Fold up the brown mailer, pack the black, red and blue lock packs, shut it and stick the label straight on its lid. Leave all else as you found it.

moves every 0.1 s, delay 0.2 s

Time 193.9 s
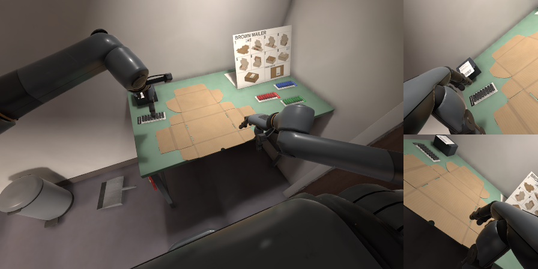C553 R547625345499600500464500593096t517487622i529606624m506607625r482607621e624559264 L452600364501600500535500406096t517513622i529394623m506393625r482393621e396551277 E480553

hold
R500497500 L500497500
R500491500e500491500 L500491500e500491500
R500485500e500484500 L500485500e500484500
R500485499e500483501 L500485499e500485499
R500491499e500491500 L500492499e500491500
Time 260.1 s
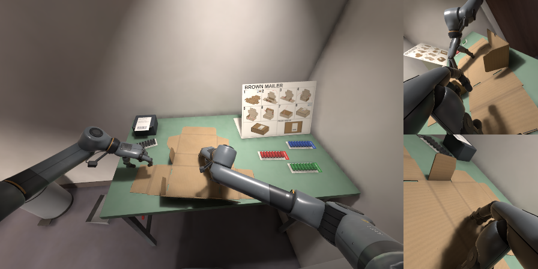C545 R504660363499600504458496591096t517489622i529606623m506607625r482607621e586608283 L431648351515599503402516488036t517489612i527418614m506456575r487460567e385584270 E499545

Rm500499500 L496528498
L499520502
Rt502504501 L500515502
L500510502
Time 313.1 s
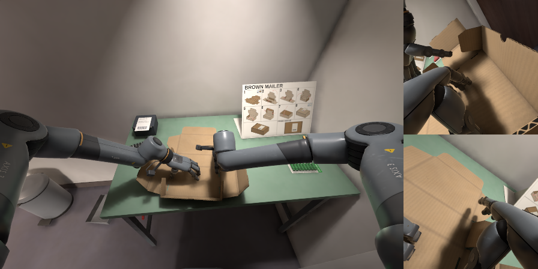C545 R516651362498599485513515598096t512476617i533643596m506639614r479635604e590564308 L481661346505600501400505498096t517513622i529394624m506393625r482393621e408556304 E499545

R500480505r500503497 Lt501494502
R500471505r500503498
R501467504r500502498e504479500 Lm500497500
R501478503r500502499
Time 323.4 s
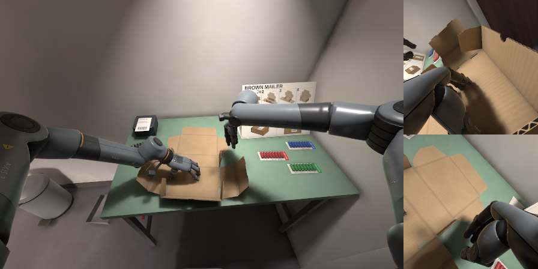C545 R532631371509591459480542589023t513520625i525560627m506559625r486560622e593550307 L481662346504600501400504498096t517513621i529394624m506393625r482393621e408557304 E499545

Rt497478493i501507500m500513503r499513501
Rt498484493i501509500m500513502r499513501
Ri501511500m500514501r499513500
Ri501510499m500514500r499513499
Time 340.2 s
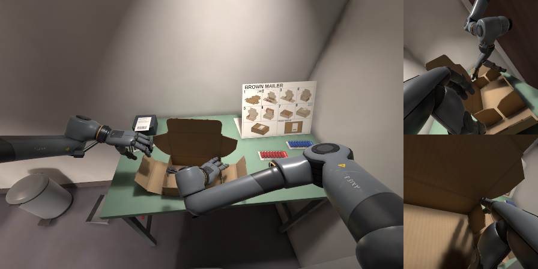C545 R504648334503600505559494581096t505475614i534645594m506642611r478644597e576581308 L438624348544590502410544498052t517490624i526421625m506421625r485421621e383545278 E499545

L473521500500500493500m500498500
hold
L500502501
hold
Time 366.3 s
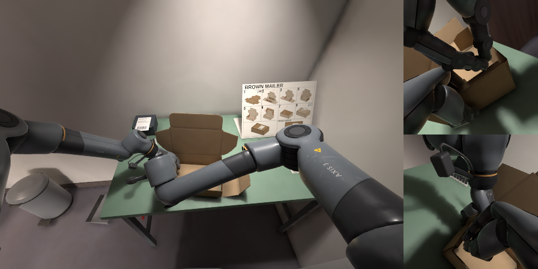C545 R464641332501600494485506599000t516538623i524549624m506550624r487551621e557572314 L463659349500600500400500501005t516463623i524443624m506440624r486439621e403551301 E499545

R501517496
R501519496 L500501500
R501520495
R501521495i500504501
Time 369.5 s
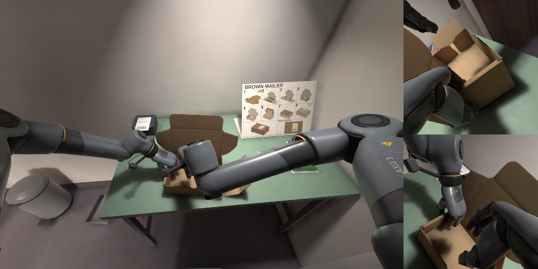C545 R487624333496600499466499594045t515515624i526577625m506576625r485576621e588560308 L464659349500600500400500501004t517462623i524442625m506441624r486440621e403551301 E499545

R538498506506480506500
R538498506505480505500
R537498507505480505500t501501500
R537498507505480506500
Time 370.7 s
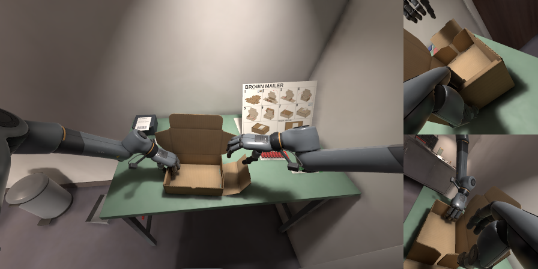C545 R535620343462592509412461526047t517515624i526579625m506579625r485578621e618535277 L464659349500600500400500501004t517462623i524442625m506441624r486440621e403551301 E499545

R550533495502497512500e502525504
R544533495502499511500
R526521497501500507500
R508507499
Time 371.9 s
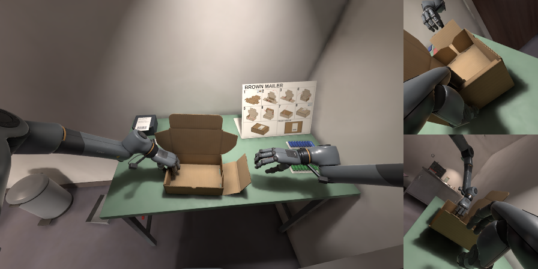C545 R562640345441581507420441509047t517515624i526579625m506579625r485578621e617554282 L464659349500600500400500501004t517462623i524442625m506441624r486440621e403551301 E499545

R469486502501500506500
R470483501501500507500
R474487501501500506500
R474492501501500506500e496501505
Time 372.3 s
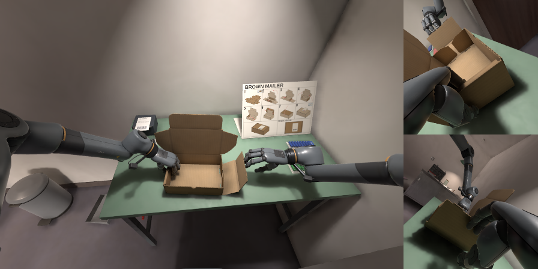C545 R551641347437578506423437508047t517515624i526579625m506579625r485578621e614558286 L464659349500600500400500501004t517462623i524442625m506441624r486441621e403551301 E499545

R474497501501500506500
R475502501501500506500
R477507500500500505500
R480510500500500504500
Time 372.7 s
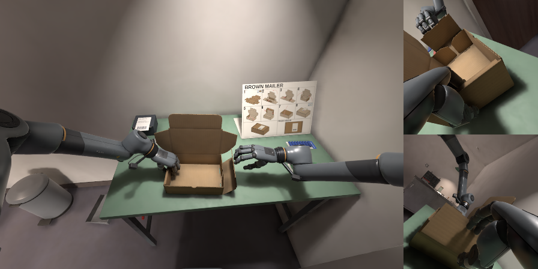C545 R539637348430571507429430507047t517515624i526578625m506579624r485578621e612559288 L464659349500600500400500501004t517462623i524442625m506441624r486441621e403551300 E499545

R483511500
R487511500
R490509500
R491507500
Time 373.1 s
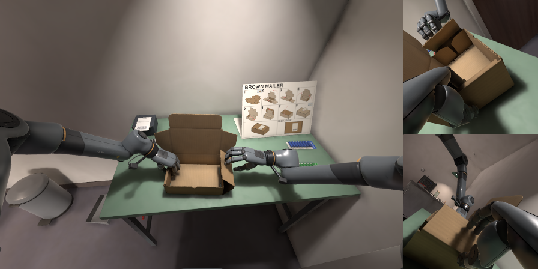C545 R530641348426567507433426506047t517515624i526579625m506579624r485578621e609565291 L464659349500600500400500501004t517462623i524442625m506441624r486441621e403551301 E499545

R491507500i500498500m500499500
R493508501i500499500m500498500 Lt503477491i499518492r499503499
R495509501t500500499
R496507500500501496500
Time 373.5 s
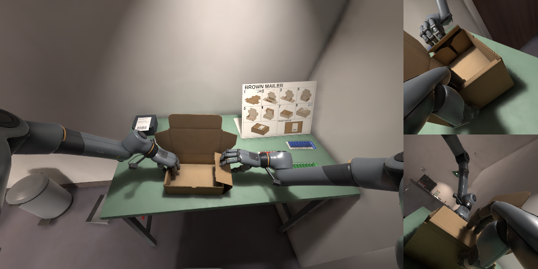C545 R526644348426567507433426506048t517515624i526579625m506580625r485578621e607568293 L464659349500600500400500501004t517462623i524442625m506441624r486441621e403551301 E499545

R498505500499501492500m500498500
R501503500499500491500m500498500e500487504
R501503500499500491500
R501502500499500491500t500500501m500498500
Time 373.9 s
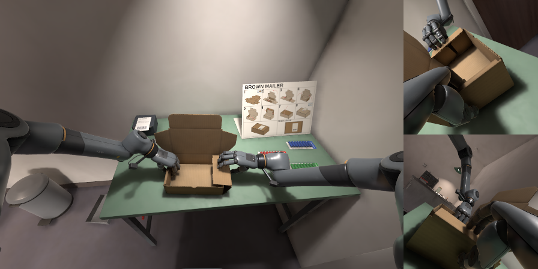C545 R524647348430571507429430507047t517515623i526579625m506579625r485578621e606568293 L464659349500600500400500501004t517462623i524442625m506441624r486441621e403551301 E499545

R502501500499500491500
R503503500499500494500
R503505500499500497500m500495500
R500503500i500498500
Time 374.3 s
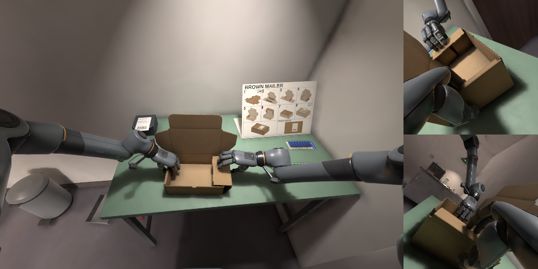C545 R525647348439579506421439508049t517515624i526579625m506581625r485578621e607563294 L464659349500600500400500501004t517462623i524442625m506441624r486441621e403551301 E499545

R496500500499500497500i500497499m500493499
R492498500499500496500m500493499
R490497501500500496500
R488496502500500497500
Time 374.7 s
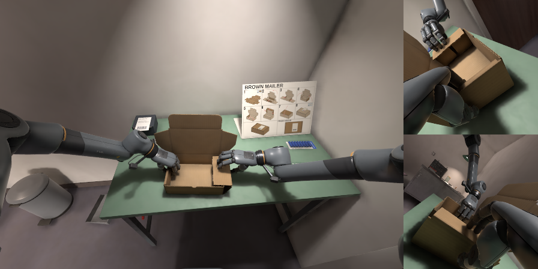C545 R525647348442581506419441508048t517515624i526579625m506580625r485578621e607561294 L464659349500600500400500501004t517462623i524442625m506441624r486441621e403551301 E499545

R488495504499500498500i500501501
R490497503
R493499501t500503499m500500501
R496500500t500504499
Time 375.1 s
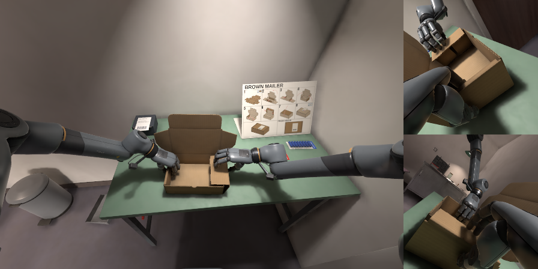C545 R521645349445584505417445508047t517513624i526578624m506576624r485578621e606560296 L464659349500600500400500501004t517462623i524442625m506441624r486441621e403551301 E499545

Rm500501500
Rt500504500
Rt500504500
Rt500504500
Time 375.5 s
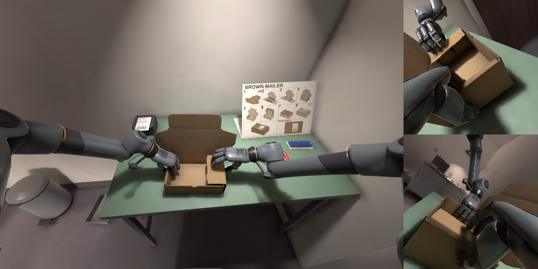C545 R519645349446584505417445508048t517513623i526578625m506578625r485578621e605560296 L464659349500600500400500501004t517462623i524442625m506441624r486441621e403551301 E499545

R500500500500500499500t500503500i500498500r500499500
R497501502499499492500t500501500i499495500r500495500
R494503504498497482500i499494500m500499500
R494505504498497477500t500502500i500499500r500495500
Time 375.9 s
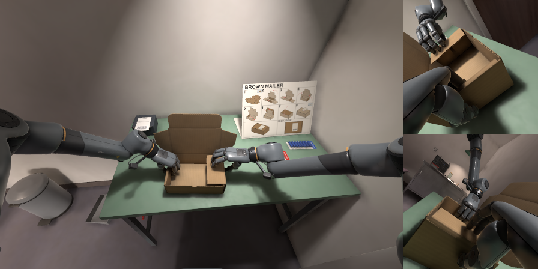C545 R519645349446584505416446508048t517514623i526578625m506579625r485578621e605560296 L464659349500600500400500501004t517462623i524442625m506441624r486441621e403551301 E499545

R496507503498499477500t500508499i500498499m500498499r500497500 L499500500500500500500
R498507501499500478500t500508499i500497499m500497499r500497500
R500507500499500480500r500499500
R502507499499500486500t500505500i500497500m500498500r500499500
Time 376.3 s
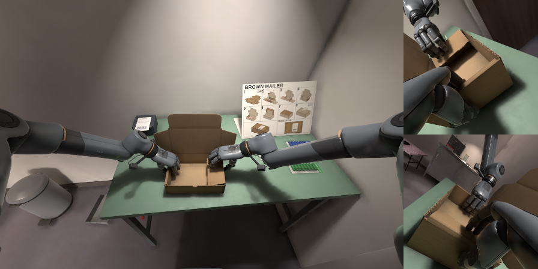C545 R518648350473596501404473507043t517517623i526574625m506577625r485573621e598549303 L464659349500600500400500501004t517462623i524442625m506441624r486441621e403551301 E499545

R504508498499500491500i500497500m500498500r500499500
R503510498499500494500m500498500
R501512499499500495500t500503500i500497500m500497500
R499514499500500496500t500503500i500497500
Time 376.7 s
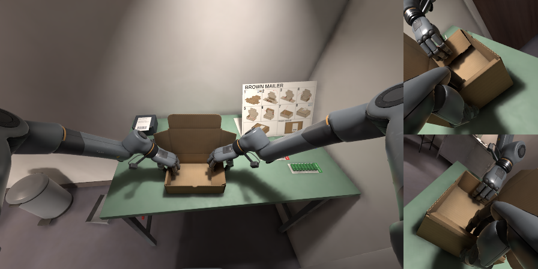C545 R519651350495600501400495507033t517523623i526571624m506574624r485572621e589541307 L464659349500600500400500501004t517462623i524442625m506441624r486441621e404551301 E499545

R498513499500500496500t500503500i500497500m500498501r500499500
R499508500500500497500t500503499i500496499m500498500
Rt501504499m500497500 Lm500505498r499503499
Rt501506499i500496499r500499500
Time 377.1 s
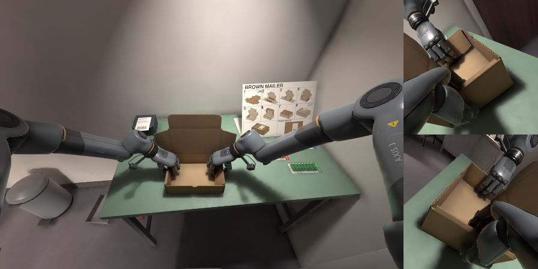C545 R519656349502600500400502507028t517526623i526569624m506572624r485571621e585543310 L464659349500600500400500501004t517462623i524442625m506441624r486441621e403551301 E499545

R500500500t501506499i500496500m500497500
Rt501507499i500495500r500498500
Rt501508498i500494499m500497499
Rt501510498i499493499m500496499
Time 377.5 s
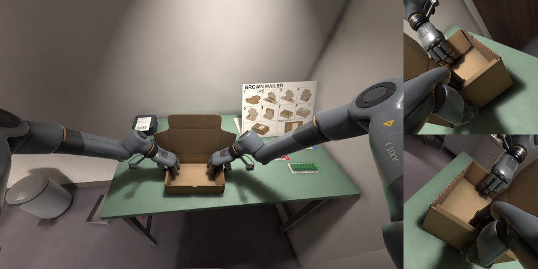C545 R519657349503600500400503507026t517527623i525568624m506570624r485571621e584543310 L464659349500600500400500501004t517462623i524442625m506441624r486441621e403551301 E499545

Rt501511498m500496499r500498499
Rt501512497i499492498m500496499
Rt501513497i499491498m500495499
Rt501510498i499493498m500496499
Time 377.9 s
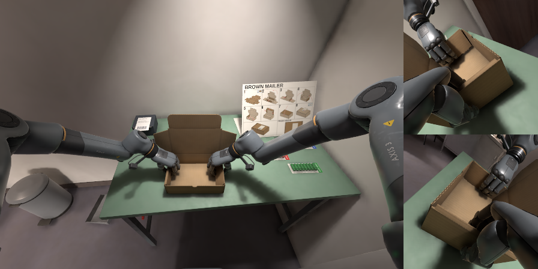C545 R519657349503600500400503507024t517527623i525566625m506569624r485570621e584542310 L464659349500600500400500501004t517462623i524442625m506441624r486441621e403551301 E499545

Rt501508498i500495498m500497499
R500499500500500501500t501504499i500497499m500498499r500501501
R502495500500500502500t501503500i500498500m500499500
R502495500500500502500t500502500i500498500
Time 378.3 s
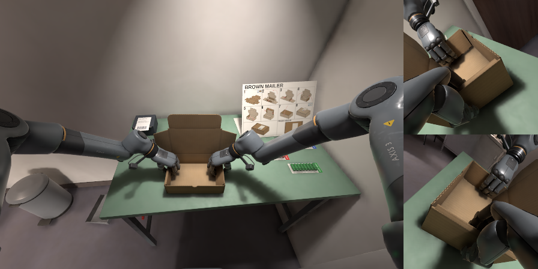C545 R519657349503600500400503507023t517527623i525566624m506568624r485569620e584542310 L464659349500600500400500501004t517462623i524442625m506441624r486441621e403551301 E499545

R501502500500500499500t500501500r500499500
R500507500500500497500t500501500i500498499
Rt501500500
R500502500t500500499i500499500m500499500
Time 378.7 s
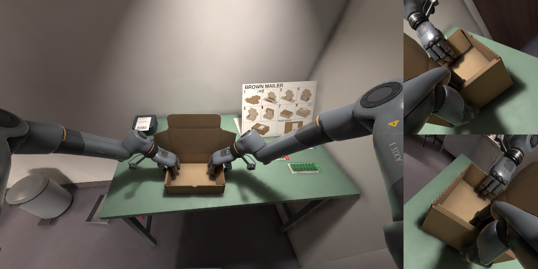C545 R519656349502600500400502507025t517526623i525567625m506569625r485570621e584543310 L464659349500600500400500501004t517462623i525442625m506441624r486441621e403551301 E499545

Rt499500500
R501502500 L500500500
R501503500t501506499i500497499r500499500 Lt501486495i499512496m500503499r499502499
R502505501t502516496i499491497m500495498r500497499 Lt500498500i500502500m500501500r500501500
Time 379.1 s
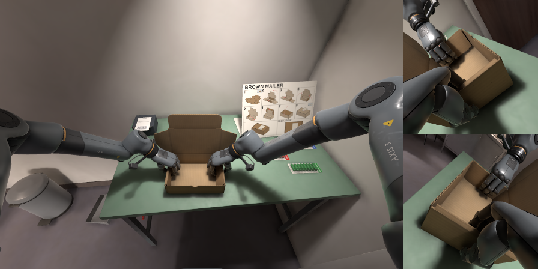C545 R519657350503600500400503507026t516525623i525567625m506568625r485569621e584543310 L464659349500600500400500501004t517461623i525442625m506441625r486441621e403551301 E499545

R502506501500500501500t503525492i499485495m500492497r500496499 Lt500501500i500499500m500499500r500499500
R503504501500500502500t503527491i499484495m500491497r500495499 Lt500501500i500499500m500499500r500498500
R503502500500500504500 Lt500501499i500498499m500498499r500497500
R502501500500500505500t503522492i499485495m500492497r500495499 Lt500502500i500498500m500497500r500497500
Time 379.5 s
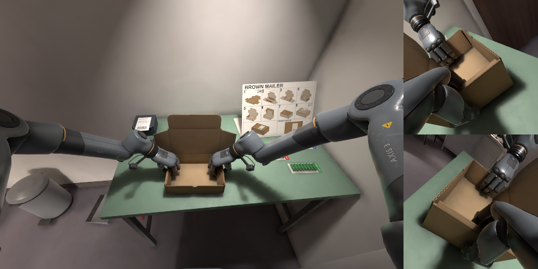C545 R520658350502600500400502507017t517531622i525563623m506566624r486567621e584544310 L464659349500600500400500501007t517464624i525440625m506440625r486440621e403551301 E499545

R502500500500500505500t503520493 Lt500508500i501493500m500493500r499493500
R501500500500500505500t503518493i499484495m500492497r500494498 Lt500510500
R502500500501500505500 Lt500507500
R501500500501501505500 Lm500499500r500499500
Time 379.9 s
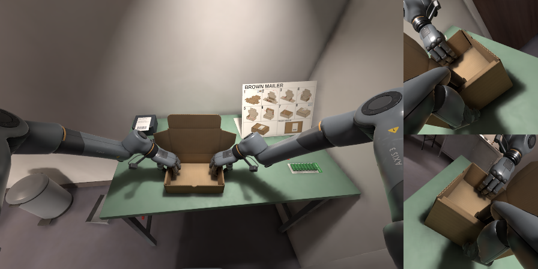C545 R521658350496600500400496507012t517535621i525563624m506565624r486566621e588547308 L464659349500600500400500501018t517469623i525435625m506435625r486435621e403551301 E499545

R501500500500501504500
R501500500500500502500
hold
Rt501516494i499483493
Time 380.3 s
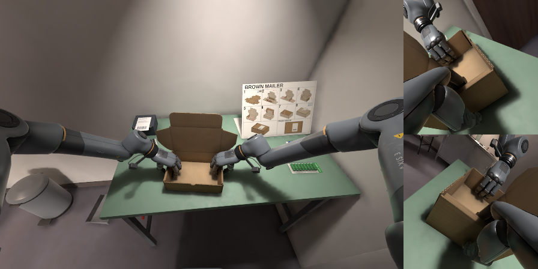C545 R521658350490599500401490507011t517536621i525563625m506564624r486565620e591550307 L464659349500600500400500501025t517474623i525432625m506432625r486432621e403551301 E499545

hold
R500500499500500502500
R500500499500500506500
R501500500501500508500
R502499500501500509500
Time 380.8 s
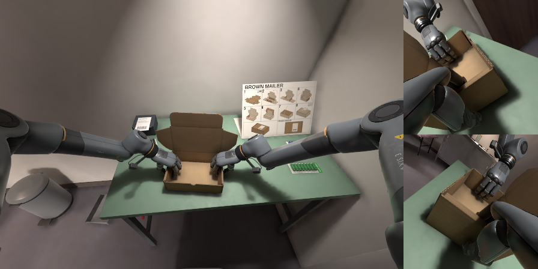C545 R521658350488599501401488507011t517536621i525563624m506564624r486564620e592550306 L464659349500600500400500501025t517474623i525432625m506432625r486432621e403551301 E499545

R502499500501500508500
R501499500501500505500
R499500500500500499500t500515495 Li500501499
R497500500499500492500
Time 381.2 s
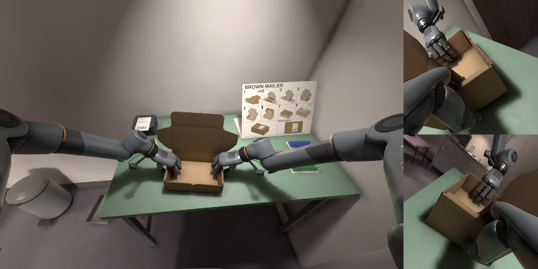C545 R521658350477597502403477507010t517536621i525563624m506564624r486564620e596555303 L464659349500600500400500501025t517474623i525432625m506432625r486432621e403551301 E499545

R496500500499500487500
R497500500499500485500
R498500500499500487500
R499500500499500493500t501518494i499483494m500492498
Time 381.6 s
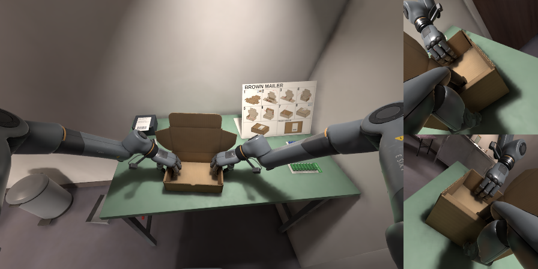C545 R520658350490600501401490507010t516536621i525562624m506563623r486564620e593551306 L464659349500600500400500501025t517474623i525433624m506432625r486432621e403551301 E499545

hold
Rt502520493r500498500
Ri499483493m500493497
R501501500500500502500
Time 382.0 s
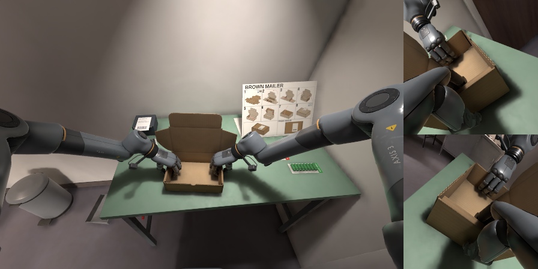C545 R521658350500600500400500507008t516536622i525560624m506561623r486562619e587545309 L464659349500600500400500501025t517474623i525433624m506432625r486432621e403551301 E499545

R501500500501500507500
R502500499501500512500
R503500499501500514500
R504499500501500512500m500492497r500497499
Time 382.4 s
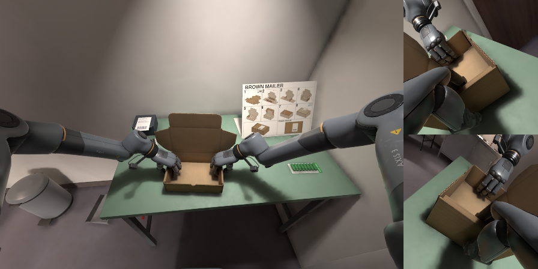C545 R521658350493600501400493507008t516536622i525560624m506561623r486563620e590547308 L464659349500600500400500501025t517474623i525433624m506432625r486432621e404551301 E499545

hold
R499499500500500500500
R497500500500500494500
R497500500499500489500
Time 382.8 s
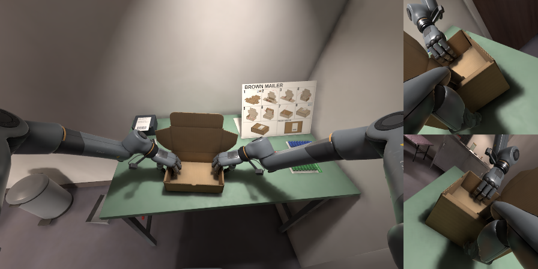C545 R521658350480598501402480507007t516537621i525560624m506561624r486563620e596554304 L463659349500600500400500501025t517474623i525433624m506433625r486432621e403551301 E499545

R497500500499500487500
R498500500499500488500
hold
hold
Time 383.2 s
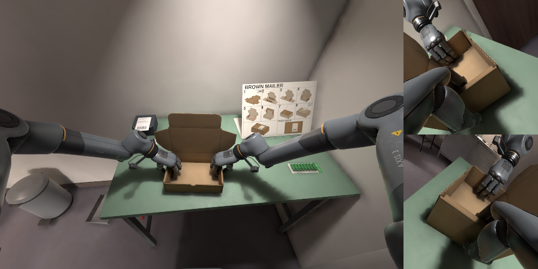C545 R520658350496600500400496507006t516537621i525559624m506561624r486562620e590548308 L464659349500600500400500501025t517474623i525433624m506433625r486432621e403551301 E499545

hold
Rt502520493i499483493m500492497
hold
R500500500500500501500 L500497500
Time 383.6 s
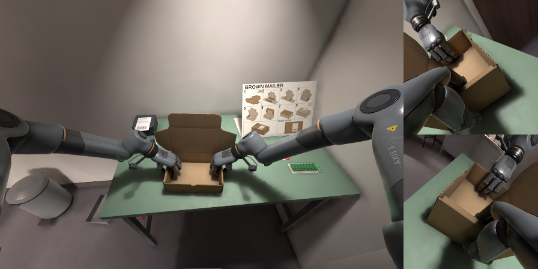C545 R521658350500600500400500507006t516537622i525559624m506560624r486562620e587546309 L464659349500600500400500501025t517474623i525433624m506433625r486432621e403551301 E499545

R500501500501500505500 L500491500
R502500500501500507500 L500479500
R503500500501500506500 L501462500e492477492
R501500500500500504500 L503453499500498500500e490471488
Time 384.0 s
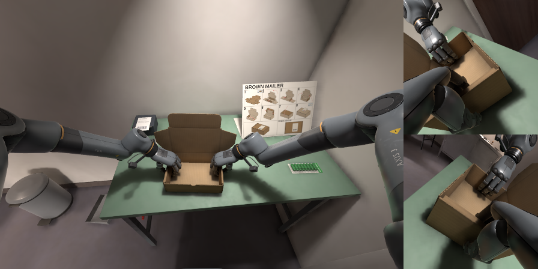C545 R521658350495600501400495507005t516537622i525558624m506560624r486562620e589547308 L464656349500600500400500501025t517474623i525433624m506433625r486432621e403549300 E499545

R499500499500500499500 L509454497499492500500e492471488
R498500500500500495500 L517464494499486501500e494476489
R498501500499500494500 L525481492499480501500
R499500500499500494500 L525494492499480500500
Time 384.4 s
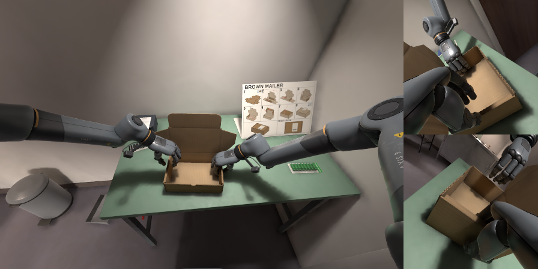C545 R521658350493600501400493507005t516538622i525559624m506560624r486562620e591549307 L466637348500600500400500492025t517474623i525433624m506433625r486432621e399538296 E499545

L515499496499489500500
L504500499500497500500
hold
L499500500
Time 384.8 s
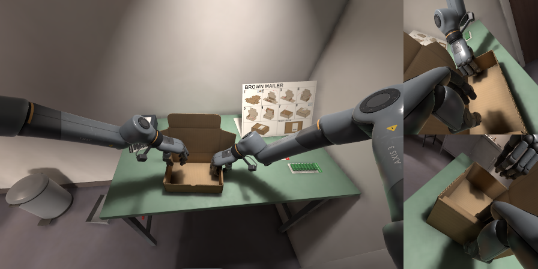C545 R520658350500600500400500507005t516538622i525558624m506560624r486562620e587545309 L475634346499600498404499471025t517474623i525433624m506433625r486432621e400532295 E499545

L504499499500497500500t500496500i500502501m500505500r500505500
L514499496500490501500t500495500i500503501
L522498493499484501500i500504500m500505500r500505500
L525498493499481501500t500496500i499506500m500505500r500505500
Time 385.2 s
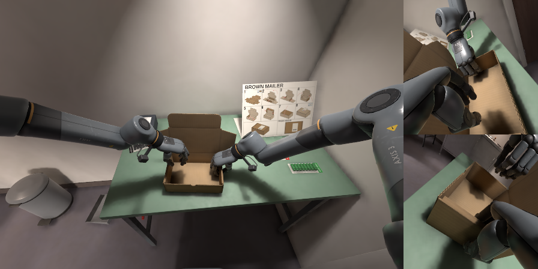C545 R521658350500600500400500507005t516538622i525558624m506560624r486562620e587545309 L476634345499600499406499467021t517472623i525434625m506435625r486435621e401531295 E499545

L525498492500481501500t500496500i499506500m500505500r500505500
L524498492500481501500t500496500i499506500m500506500r500505500
Rt503518493i499483493m500491496 L524498492500481501500t500496500i499506500m500506500r500505500
L524498493500481501500t500496500i499506500m500506500r500505500
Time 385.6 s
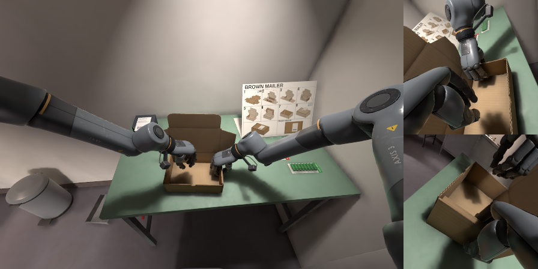C545 R521658350500600500400500507005t516538622i525558624m506560624r486562620e587545309 L486633342498600497419497442009t517467623i525441625m506441625r486441621e410524299 E499545

L524498493500481501500t500496500i499505499r500505500
L524497492500481501500t500496500
L524498492500481501500t500496500m500501500e533492504
L525498492500482501500e525500505
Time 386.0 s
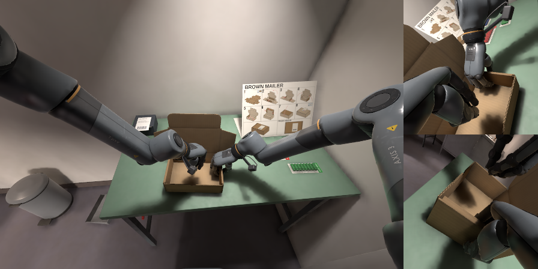C545 R521658350500600500400500507004t516538622i524558624m506559624r486561620e587545309 L497632339498600495439495421000t517462623i524448625m506448625r487447621e426516302 E499545

L524500492499482501500t501494498i500504499m500503499e522505507
L525504493500484501500t502485494i499510496m500505497e525509508
L526510494500486501500t503479491i499514495m500507497e530512508
L527517495500489500500t502488495i499508497m500503498e532517508
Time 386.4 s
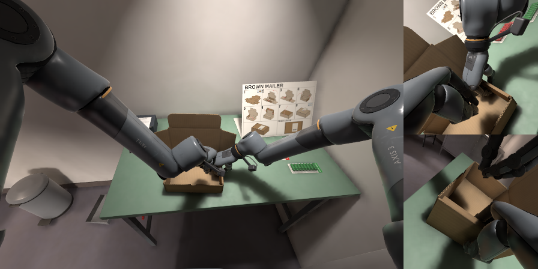C545 R521658350500600500400500507004t516538622i524558624m506559624r486561620e587546309 L507632335498600493464493407000t517459623i524448625m506449625r487448621e439514305 E499545

L524518496500493500500t501497499i500503499m500501500
L513511498t501500500i500501499m500499500
hold
Lt500499499
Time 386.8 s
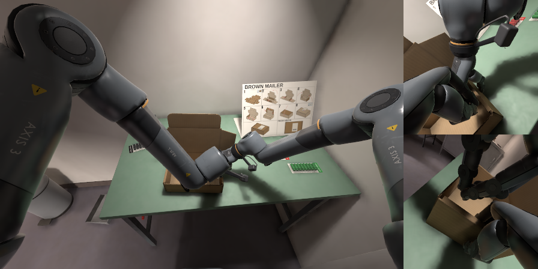C545 R520658350500600500400500507004t516538622i524557624m506559624r486561620e586545309 L518639333498600493477492403000t516459623i524449625m506450624r487448621e451521308 E499545

Lm500501500
hold
Rt502517493i499485493m500493496r499499500
Rt501513496i499488495m500494497r499500501 L500503499500499500500
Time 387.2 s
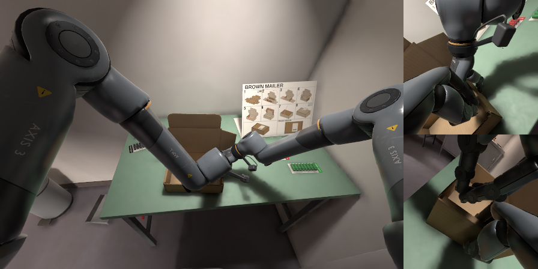C545 R521658350500600500400500507004t516538622i524557624m506559624r486561620e587545309 L518639333498600493477493403000t516460623i524448624m506450624r487448621e452522309 E499545

Rt501509497i499490496m500495497r499500501 L500507498
Rt501507498r499499500 L501508498500499500500
Ri500491497m500496498 L500508500
R500501500t501507498i500492497 L500509500
